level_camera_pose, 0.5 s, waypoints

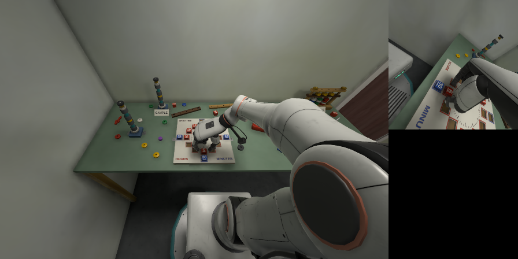R 51 581 357, -1 100 0, -100 -1 2, 24, tips 21 34 177, 21 100 179, 9 61 99, -14 58 90, -31 56 80. Base. Head 0 50. Camera 1410, 0 77 64, 100 0 0
R513645339499600500400499502024t500500500i500500500m500500500r500500500l500500500 B500500500 E500500

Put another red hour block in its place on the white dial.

R518632357499600500404499529025i500499500m500501506r500499504l501500504 E501500
